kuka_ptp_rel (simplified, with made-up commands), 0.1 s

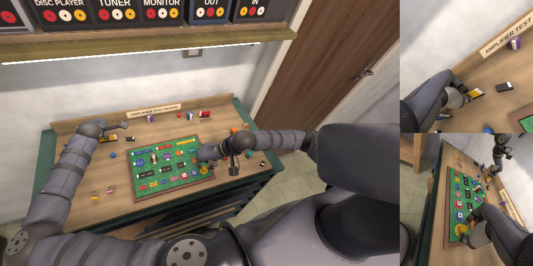R joints 54 26 -74 123 45 -73 28, 387 40 57, 0 -2 -100, 50 87 -2, 13, tips 15 27 124, 16 64 125, 7 45 63, -10 43 56, -22 42 51. L joints 54 58 -58 85 52 -51 32, 644 387 56, 9 0 -100, -100 -3 -9, 0, tips 15 -40 125, 16 -54 126, 7 -43 74, -10 -41 66, -21 -39 60. Torso joints 717. Camera 78 252 739, 55 -29 -78, -34 -93 11

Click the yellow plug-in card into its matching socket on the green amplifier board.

R: PTP_REL {A1 0.52, A2 -0.69, A3 0.40, A4 -0.63, A5 0.57, A6 -0.01, A7 -0.31}
R: GRIP(14.6)
R: SET_middle({middle_x 0.0, middle_y 0.0, middle_z 2.6})
R: SET_ring({ring_x 0.0, ring_y -1.0, ring_z 2.6})
R: SET_little({little_x -0.1, little_y -1.1, little_z 2.7})
L: SET_thumb({thumb_x 0.0, thumb_y -1.7, thumb_z -0.4})
L: SET_index({index_x 0.1, index_y 1.2, index_z -0.3})
L: SET_middle({middle_x 0.0, middle_y 0.0, middle_z -1.5})
L: SET_ring({ring_x 0.0, ring_y 0.0, ring_z -2.0})
L: SET_little({little_x -0.2, little_y 0.1, little_z -2.0})
